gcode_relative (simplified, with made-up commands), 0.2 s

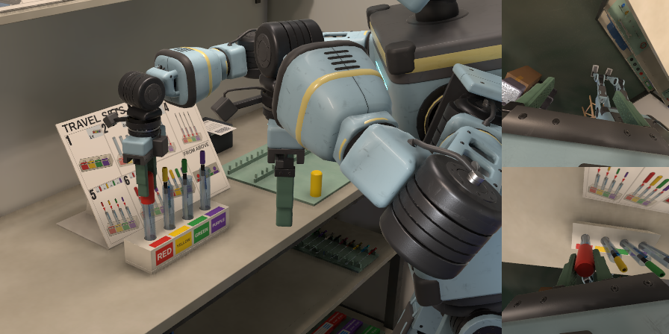R 565 -119 181, 0 0 -100, -23 -97 0, 29. L 280 324 381, 0 0 -100, 0 -100 0, 110. Base. Camera 282 1205 807, 5 -92 -40, -100 -5 1

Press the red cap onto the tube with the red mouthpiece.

T1 G91 G1 X0.4 Y-0.2 Z3.9 A0.0 B0.0 C0.0 S0.3
